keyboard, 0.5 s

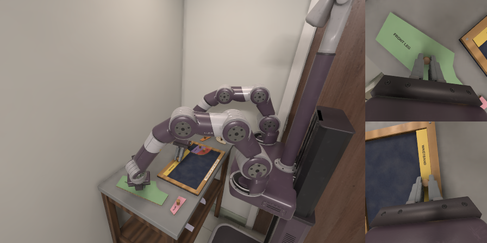R -8 661 841, -22 86 -47, -89 2 46, 16. L -184 666 638, -8 88 47, 99 0 17, 17. Base. Camera 691, 1 44 90, 100 -3 0

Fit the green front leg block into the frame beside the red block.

R> r1 s1 z11 L> x16
